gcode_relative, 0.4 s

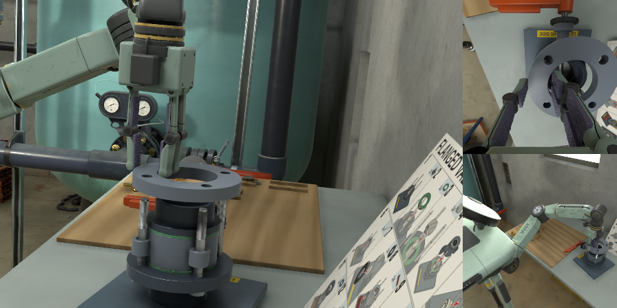R 656 -295 196, 0 0 -100, 98 -19 0, 37. Base. Camera 827 -1082 376, -9 98 -20, 99 10 8

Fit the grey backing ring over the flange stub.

G91 G1 X-0.9 Y-2.3 Z-3.6 A-0.2 B-0.2 C-0.1 S28.7
